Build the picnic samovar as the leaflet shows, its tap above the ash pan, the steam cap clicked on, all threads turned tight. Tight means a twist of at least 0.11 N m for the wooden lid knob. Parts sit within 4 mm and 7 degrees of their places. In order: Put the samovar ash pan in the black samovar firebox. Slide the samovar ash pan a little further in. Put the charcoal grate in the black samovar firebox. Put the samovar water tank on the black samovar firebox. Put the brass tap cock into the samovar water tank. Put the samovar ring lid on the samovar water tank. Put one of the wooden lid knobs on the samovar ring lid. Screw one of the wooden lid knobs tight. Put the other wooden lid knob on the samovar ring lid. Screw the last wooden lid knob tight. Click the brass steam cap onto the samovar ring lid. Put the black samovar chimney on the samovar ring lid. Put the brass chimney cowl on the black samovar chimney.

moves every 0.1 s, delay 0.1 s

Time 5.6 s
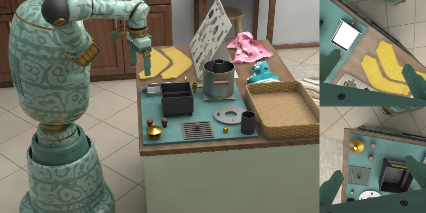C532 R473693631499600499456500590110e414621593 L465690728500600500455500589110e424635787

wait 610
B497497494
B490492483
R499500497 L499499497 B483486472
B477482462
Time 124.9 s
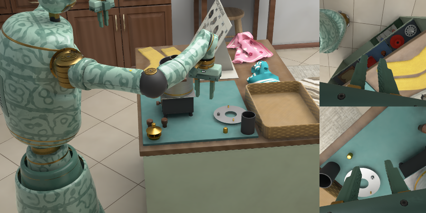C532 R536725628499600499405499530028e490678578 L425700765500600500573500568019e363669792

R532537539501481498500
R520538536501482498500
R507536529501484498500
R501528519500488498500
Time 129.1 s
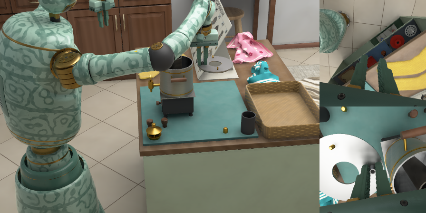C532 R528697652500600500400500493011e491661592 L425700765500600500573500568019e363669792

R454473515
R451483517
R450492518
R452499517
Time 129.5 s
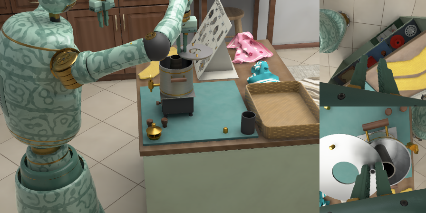C532 R507689659500600500400500493011e489652591 L425700765500600500573500568019e363669792

R457504515
R471507510
R485508506
R494507502
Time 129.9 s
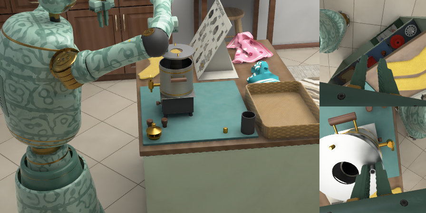C532 R494692663499600500400499493011e489651592 L425700765500600500573500568019e363669792

R498504501
hold
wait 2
R500500499
R500502500
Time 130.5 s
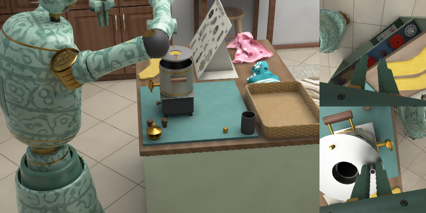C532 R494694663499600501400499493011e489652592 L425700765500600500573500568019e363669792

R500504501500501499500
R500504500
R500504500
R500504500
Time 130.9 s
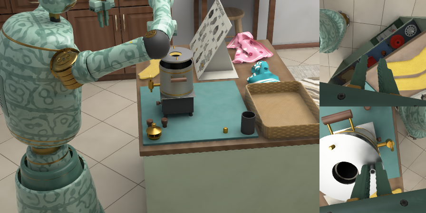C532 R494696664499600500400499494011e489653592 L425700765500600500573500568019e363669792

R500504500
R499504499
R499504499
R500504500
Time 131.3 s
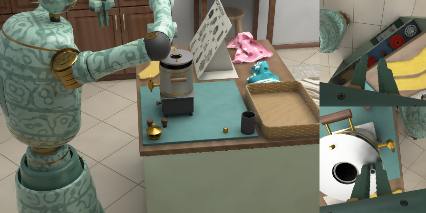C532 R494698664499600500400499494011e490655592 L425700765500600500573500568019e363669792

R500504500
R499504500
R499504499
R500504499
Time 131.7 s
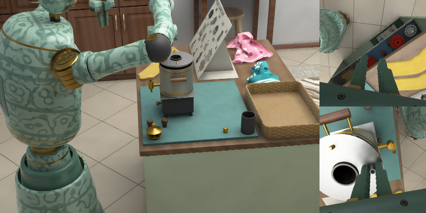C532 R494701664499600500400499494011e490656592 L425700765500600500573500568019e363669792

R500504500
R499504500
R499504500
R500504500
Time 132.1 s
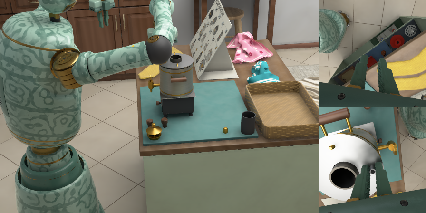C532 R494703664499600500400499494011e491658592 L425700765500600500573500568019e363669792

R500503499500500500500
hold
R500499500
hold
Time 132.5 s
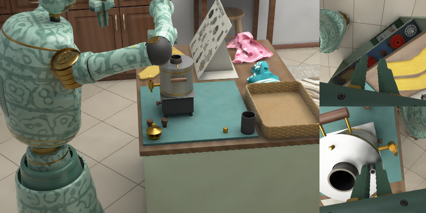C532 R494703664499600501400499494011e491658592 L425700765500600500573500568019e363669792

R499499500
hold
hold
hold
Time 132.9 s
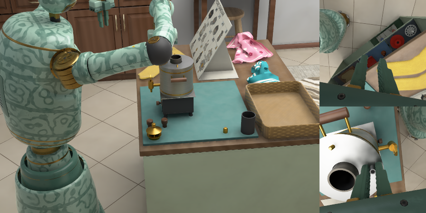C532 R494703664499600500400499494011e491658592 L425700765500600500573500568019e363669792

R500500500500500500511
hold
hold
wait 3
R499490499
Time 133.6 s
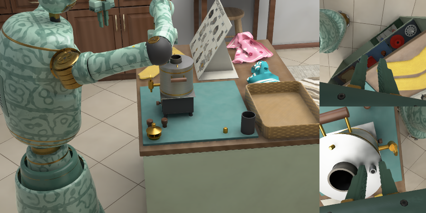C532 R495703664499600500400499494022e491658592 L425700765500600500573500568019e363669792

R497482497500499500500
R493485493500496500500
R489491486500493500520
R482496475500489500500
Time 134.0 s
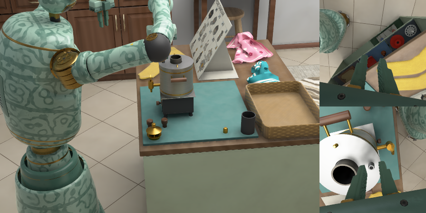C532 R492698661499600500401499488039e489655589 L425700766500600500573500568019e363669792

R476501466500485500500
R474515461499481500500
R475531460499479500500
R482545466499478500500
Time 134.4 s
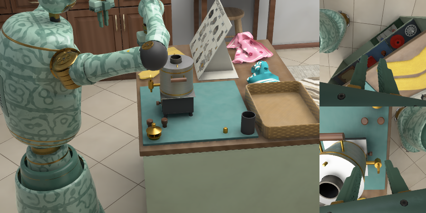C532 R481704644500600500408500462042e486661573 L425700765500600500573500568019e363669792

R490554473499478500500
R495559479500479500500
R498559483500480500500
R499554487500483500500
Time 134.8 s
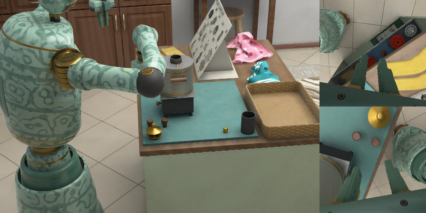C532 R479726635500600500423500437042e482680562 L425700765500600500573500568019e363669792

R499546491500488500500
R499532495500493499500
R499520498500497499500
R499510500
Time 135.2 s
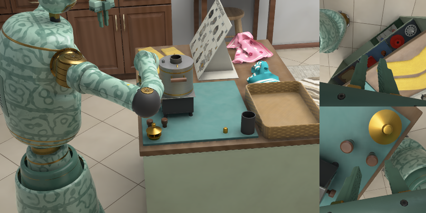C532 R478745632500600500434500425042e480688560 L425700765500600500573500568019e363669792

R500504500500500500500
R500501500
hold
hold
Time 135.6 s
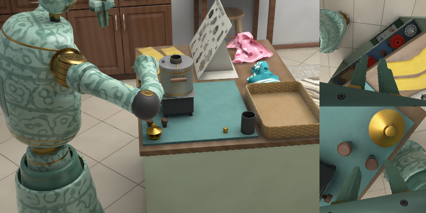C532 R478746632500600500434499425042e480689560 L425700765500600500573500568019e363669792

R499507501
R499514503
R499516502
R500515501501500499500
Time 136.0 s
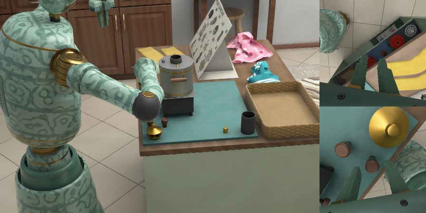C532 R478751633499600500434499425042e480692561 L425700765500600500573500568019e363669792

R500509500
hold
hold
R500499500500500500460
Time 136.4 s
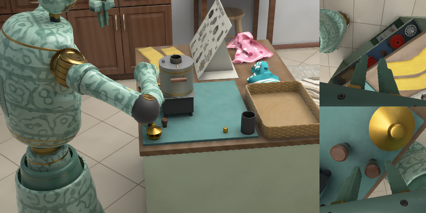C532 R478754633500600500434500425042e479693560 L425700765500600500573500568019e363669792

R500499500500500500460
R499499500500500500465
hold
hold
R500500500
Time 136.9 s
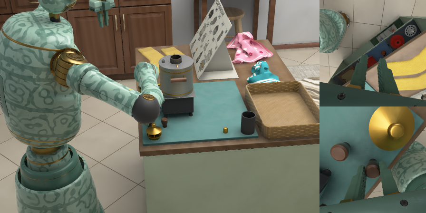C532 R478754633500600500434500425024e480693560 L425700765500600500573500568019e363669792

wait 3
R500491499500496500500
R500481500500491500500
R500472501500484500500
R502466503499477500500
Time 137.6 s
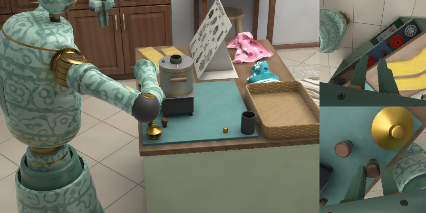C532 R478748633500600501442501418024e480690560 L425700765500600500573500568019e363669792

R505457505499469500500
R508450506500463500500
R511445508500460500500
R513443509500458500500
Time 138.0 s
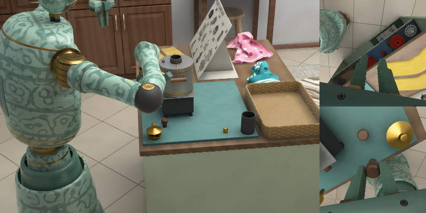C532 R481728635500600501488501401024e483680564 L425700765500600500573500568019e363669792

R516445510500458500500
R519446512500457499500
R522450514500458499500e508472521
R524455514500458500500e505467521
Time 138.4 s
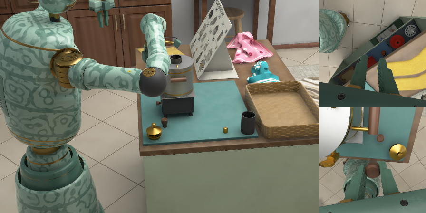C532 R489704640500600501551501414024e487669572 L425700765500600500573500568019e363669792

R525460515500458499500e502466519
R526468516500459499500e502472521
R526477515500461499500e502478519
R524486514501463499500e500482518
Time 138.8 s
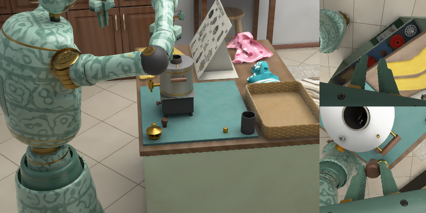C532 R501688647499600500592501461024e488656582 L425700765500600500573500568019e363669792

R518493511501469499500e501491513
R511498507501476499500
R506504503500485499500
R503507501500492499500
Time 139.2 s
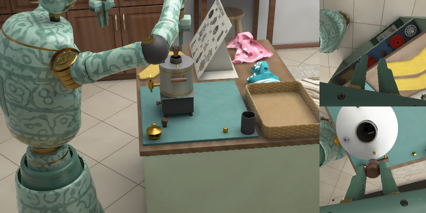C532 R508686651500600500600500505024e489655586 L425700765500600500573500568019e363669792

R500506501
R499503500
hold
hold
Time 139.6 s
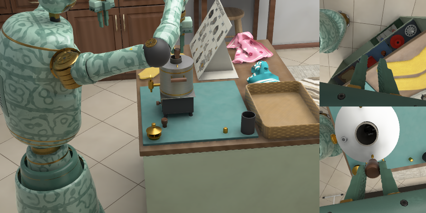C532 R508688652500600500600500508024e489657586 L425700765500600500573500568019e363669792

hold
R499502499
R499504499
R499505499
R499505500
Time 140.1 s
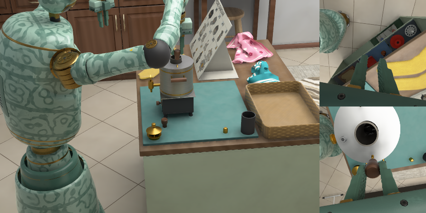C532 R508690651500600500600500508024e490658586 L425700765500600500573500568019e363669792

R499504500
R500504499
R500505499
R499505500
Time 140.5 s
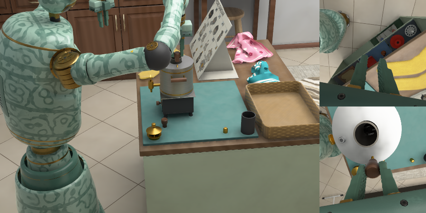C532 R508693651500600500600500508024e490660585 L425700765500600500573500568019e363669792

R499504500
R500504500
R500505500
R499505500
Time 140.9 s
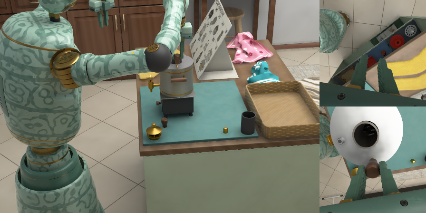C532 R508695652500600500600500508024e490662585 L425700765500600500573500568019e363669792

R499504499
R500504499
R500504500
R499499500
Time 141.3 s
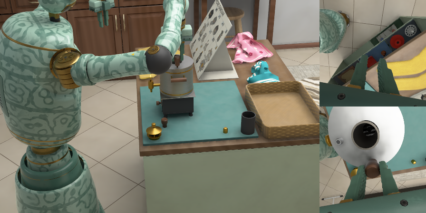C532 R508696651500600500600500508024e490663585 L425700765500600500573500568019e363669792

hold
hold
hold
hold
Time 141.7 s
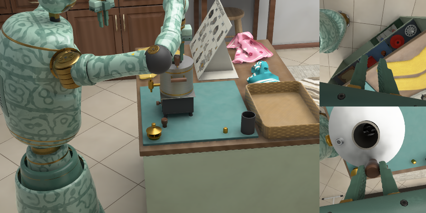C532 R508696651500600500600500508024e490662585 L425700765500600500573500568019e363669792

hold
R500500500
R500502500
R500503500
R499503499
R499503499
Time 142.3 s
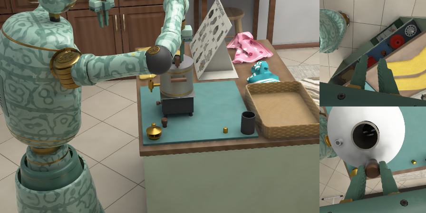C532 R508697652500600500600500508024e490663585 L425700765500600500573500568019e363669792

R500504500
R500503500
R500499500
hold
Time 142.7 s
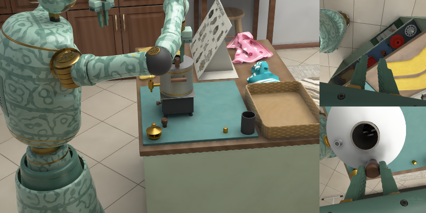C532 R508698652500600500600500508024e491664585 L425700765500600500573500568019e363669792

hold
hold
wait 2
R499500500500523500500
R499500500500546501500
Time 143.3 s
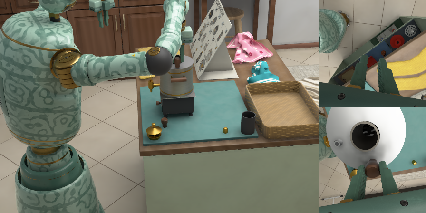C532 R508698652500600500600500494024e490662584 L425700765500600500573500568019e363669792

R499500500500553501500
R499500499500553501500
R500499499500553501500
R500499500500553501500
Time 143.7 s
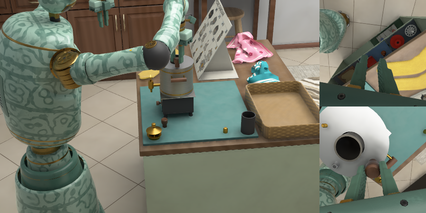C532 R508698652500600500571500430024e488655583 L425700765500600500573500568019e363669792

R499500500500553501500
R499500500500554501500
R499500500500553501500
R499500500500552501500e492481501
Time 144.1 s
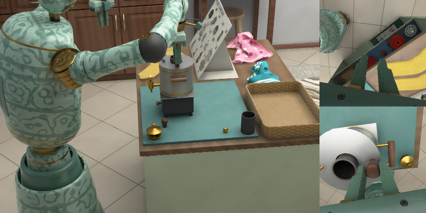C532 R508698652500600500496500400024e485649583 L425700765500600500573500568019e363669792

R499500500500552501500
R500500500500554501500
R500500500500553501500
R500500500500553501500
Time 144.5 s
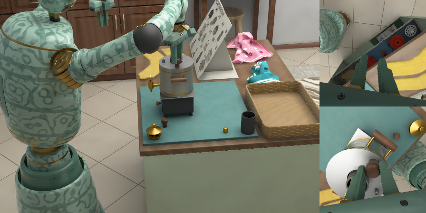C532 R508698651500600500418500443024e482641584 L425700765500600500573500568019e363669792

R500500500500553501500e495491502
R500500500500553501500e499498501
R500500500500554501500e500500500
R500500500500553501500e501501501
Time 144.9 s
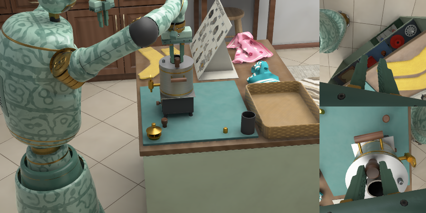C532 R508698651500600500401500511024e481638584 L425700765500600500573500568019e363669792

R499500500500552501500e500500500
R499500500500553501500e501501501
R500500500500553501500e500500500
R500499500501554501500e500500500
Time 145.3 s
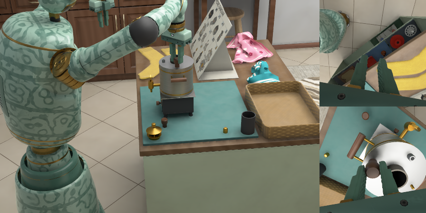C532 R508698651500600499448501585024e481638585 L425700765500600500573500568019e363669792

R500500500501554501500e500501499
R500500499500553501500e500501499
R500500500500554501500e501502499
R499500500500550500510e500500499
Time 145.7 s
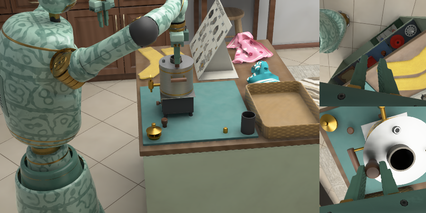C532 R508698651500600499528501596024e481638585 L425700765500600500573500568019e363669792

R499500500500531500500
hold
R500499500
R500499499501496500500
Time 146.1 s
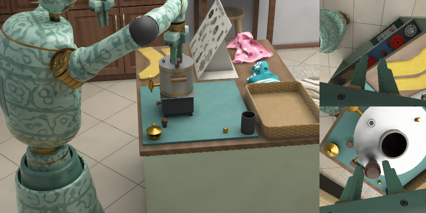C532 R508698652500600499553501585034e480638585 L425700765500600500573500568019e363669792

R499499499501475500500
R499500499500453499500
R500500500500445499500
R500500500500443499500
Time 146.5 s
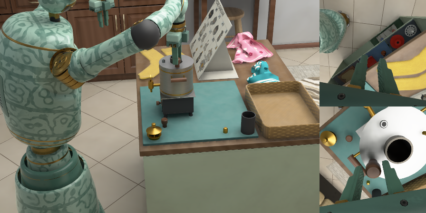C532 R508698651500600500497500600034e483644583 L425700765500600500573500568019e363669792

R500500499500444499500
R499499499499444499500
R499499500499443500500
R500500500500443500500
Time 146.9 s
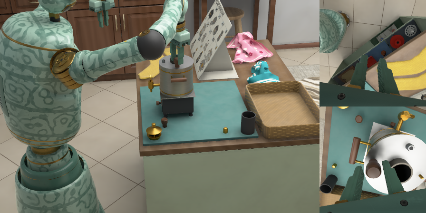C532 R508698651501600500428501570034e487651583 L425700765500600500573500568019e363669792

R500500500500444499500
R499500499500443499500
R499500499500443499500
R500500500500443499500
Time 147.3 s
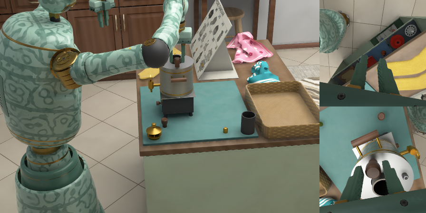C532 R508698651500600500402500478034e489659583 L425700765500600500573500568019e363669792

R500500500500444500500e506520505
R500500500500444499500
R500500500500443499500e502508502
R499500499499442499500e500500500
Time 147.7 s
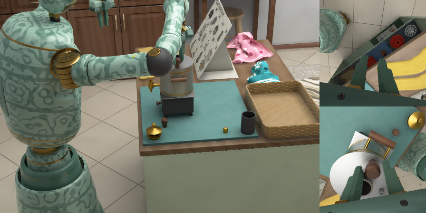C532 R508698652500600501444501417034e491666585 L425700765500600500573500568019e363669792

R498499500500442499500e500499500
R499499500500443499500e500500500
R500499500500443499500e500499501
R499500500500442499500e500500500
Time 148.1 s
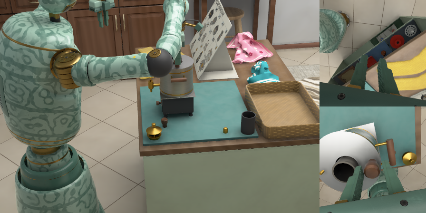C532 R508698652500600500529500404034e491665585 L425700765500600500573500568019e363669792

R499500499500444500500e500500500
R500500499500444500500e500500500
R500499500500443499500e500500500
R499499500500442499500e501504501
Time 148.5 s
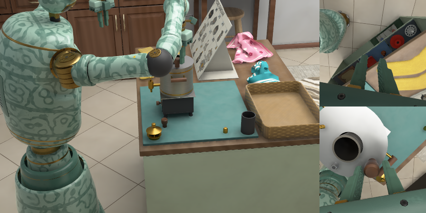C532 R508698651500600500592500462034e491665585 L425700765500600500573500568019e363669792

R499499500500443500500
R500500499500447500466
R500500499501468500500
R499500500501489500500
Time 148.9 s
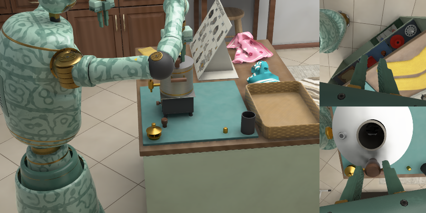C532 R508698651500600500592501540025e492670587 L425700765500600500573500568019e363669792

hold
R500500500
hold
hold
R500500500500524500500
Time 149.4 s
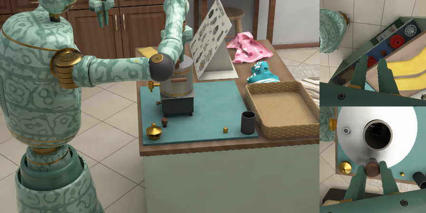C532 R508698651499600500590501543025e492670587 L425700765500600500573500568019e363669792

R500500500500547500500
R499500500500555500500
R499500500500555501500
R500500500500555501500
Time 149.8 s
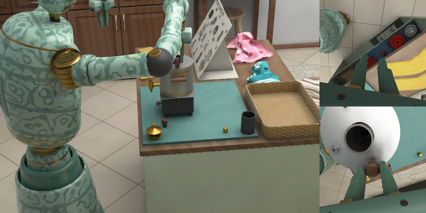C532 R508698652500600500590500457025e490663584 L425700765500600500573500568019e363669792

R500500500500555501500
R500500499500555501500
R500500500500555501500
R500500500500555501500
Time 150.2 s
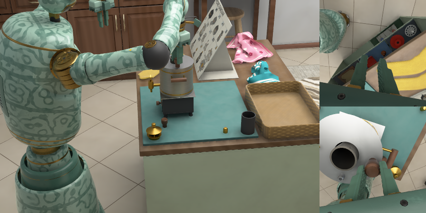C532 R508698652500600500527500404025e488656583 L425700765500600500573500568019e363669792

R500500500500555501500
R500500500500556501500
R500500500500556501500
R499500499500555501500
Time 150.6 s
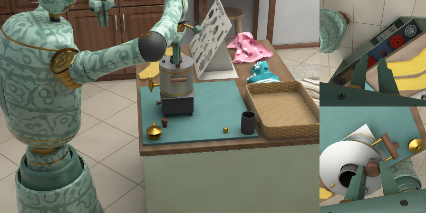C532 R508698652500600500454500411025e485649583 L425700765500600500573500568019e363669792

R499500499500554501500e491481500
R499500500500554501500
R500500500500556500500
R500500499500555500500
